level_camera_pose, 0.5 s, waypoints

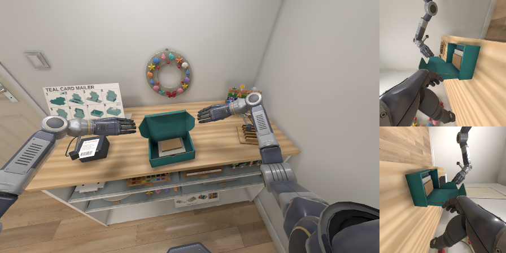R 98 442 550, -41 69 60, -88 -11 -47, 84, tips 15 -3 125, 21 96 125, 4 97 125, -12 97 122, -28 98 106. L -317 442 460, 11 69 72, -99 11 5, 84, tips 15 3 124, 21 -96 126, 4 -96 125, -12 -97 121, -28 -97 106. Base. Camera 1431, 0 67 74, 100 0 0
R525610388459569560412489453084t500500500i500500500m500500500r500500500l500500500 L421611365511569572401511505084t500500500i500500500m500500500r500500500l500500500 B500500500

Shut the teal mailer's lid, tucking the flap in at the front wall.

R522608389454570554412474460084t500499500m500499500r500499500 L422608366517570569403525499084i500499500l500499500
